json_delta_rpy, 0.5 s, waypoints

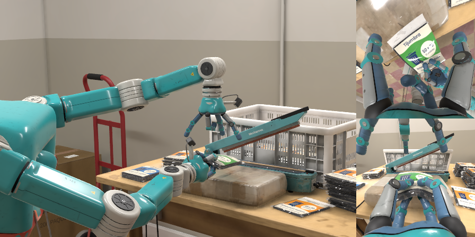R 603 168 138, 60 80 4, 59 -40 -71, 4, tips 0 -14 123, 14 0 122, 0 3 121, -8 0 123. L 613 215 202, -1 -5 -100, 88 -47 1, 126, tips 0 87 115, 83 0 118, 0 -87 115, 17 0 79. Camera 432 -1568 569, 4 98 -17, 100 -5 -2

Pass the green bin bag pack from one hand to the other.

{"right": {"position": {"x": -20.7, "y": 6.9, "z": 6.9}, "rotation": {"roll": 3.9, "pitch": -3.6, "yaw": 1.8}, "grip": 0.00, "thumb": {"thumb_x": 0.0, "thumb_y": 17.9, "thumb_z": -10.4}, "index": {"index_x": -23.6, "index_y": 0.0, "index_z": -14.3}, "middle": {"middle_x": 0.0, "middle_y": -19.3, "middle_z": -14.3}, "ring": {"ring_x": 24.1, "ring_y": 0.0, "ring_z": -16.7}}, "left": {"position": {"x": -9.7, "y": 3.9, "z": 0.4}, "rotation": {"roll": -4.2, "pitch": 3.8, "yaw": 3.0}, "thumb": {"thumb_x": 0.0, "thumb_y": 0.8, "thumb_z": -0.3}, "index": {"index_x": 0.3, "index_y": 0.0, "index_z": -0.2}, "middle": {"middle_x": 0.0, "middle_y": 0.9, "middle_z": 0.3}, "ring": {"ring_x": 0.0, "ring_y": 0.0, "ring_z": 0.7}}}
